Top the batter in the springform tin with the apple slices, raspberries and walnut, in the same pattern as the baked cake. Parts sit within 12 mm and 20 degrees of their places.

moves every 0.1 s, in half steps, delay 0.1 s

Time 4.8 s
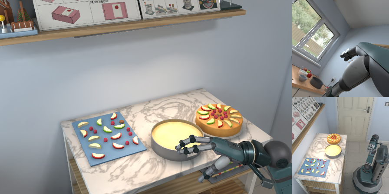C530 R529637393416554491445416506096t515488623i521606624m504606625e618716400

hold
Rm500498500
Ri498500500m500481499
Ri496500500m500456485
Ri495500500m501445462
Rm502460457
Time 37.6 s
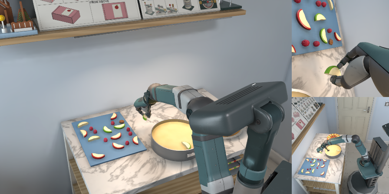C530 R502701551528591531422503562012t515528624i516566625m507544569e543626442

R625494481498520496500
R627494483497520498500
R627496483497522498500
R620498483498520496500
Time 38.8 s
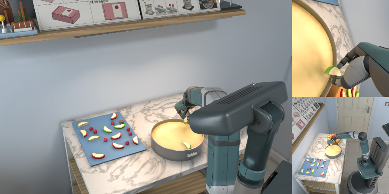C530 R549700543537591519441507581012t515528624i516566625m507544569e557619428

hold
R500508500
R500524500499502502500t500504499i500496499
R502536501
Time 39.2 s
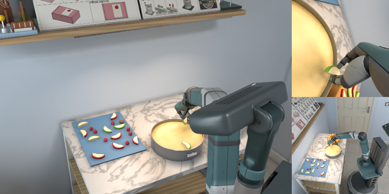C530 R549701543537591519441507581012t517528624i515566626m507544568e557619428

R502538501
R500530500
R498520499502500501500
R500510500t499502500i500498500
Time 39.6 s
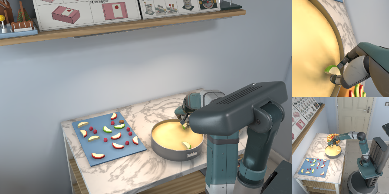C530 R549708543537591519442507581011t517528624i515566625m507544568e557620431

R500504500t500500501i501500500
Rt500498500i500502500
Rt500496500i500504500
hold
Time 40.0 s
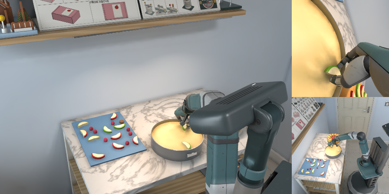C530 R549709543536591519442506581014t517527625i515567626m507544568e557620432

Rt500498500m500500502
Rt499499500
Rm500499503
Rm500499503
Rm500500502
Rm500501502
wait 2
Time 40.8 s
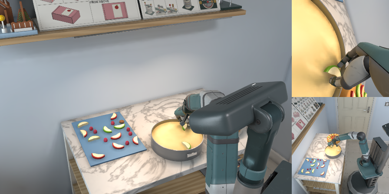C530 R549709543536591519442506581018t516524625i515570626m507543573e557620432

R500488500
R494474499t499495500i500504500m500500501
R469460498500494500500t499494500i500505500
R439454496500488500500
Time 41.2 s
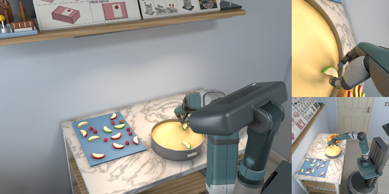C530 R548706542536591519442506581021t515522625i515573626m507543574e557620431

R410464495502480501500
R387478493503476499500t500499500
R376492493502474501500
R373498494502476501500
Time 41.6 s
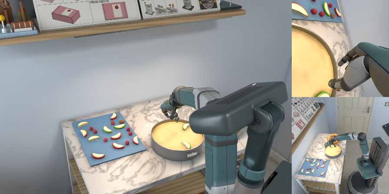C530 R528699542533591526430505571026t515518625i515575626m507543574e554620429

R371504493503476502500
R370504492503476502500
R371508490503476502500
R372508491502476501500
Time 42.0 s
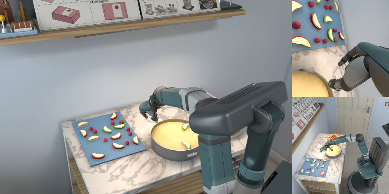C530 R502699541528590532419504558026t515518625i515575626m507543574e548621432

R372510491503478502500
R372512491503480502500
R372512491503480502500
R372512491503480502500
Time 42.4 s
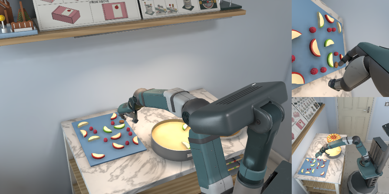C530 R477702540522590538411503545026t515518625i515575626m507543574e539625438

R372514491503482502500
R372514491502482504500
R372516491502484504500
R375516491503484502500
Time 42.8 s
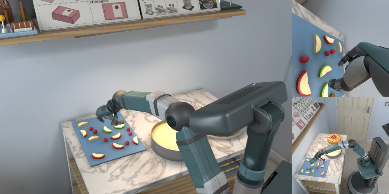C530 R450704539515590542406501533026t515518625i515575626m507543574e527632444

R381518492503484502500
R395518493502488501500
R424514494501492503500
R454510496
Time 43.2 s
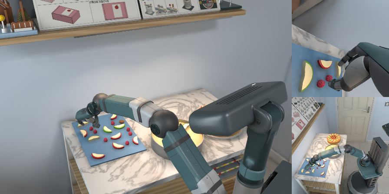C530 R427708538511589544403500523026t515518625i515575626m507543574e514644450

R479504497502498501500
R491502499502498501500
hold
hold
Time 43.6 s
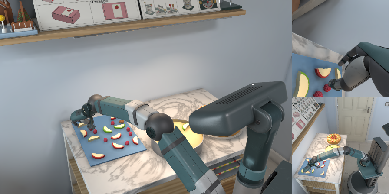C530 R423709538509589545402499521026t515518625i515575626m507543574e511648451

R501518498
R500536500
R500542500
R502538501
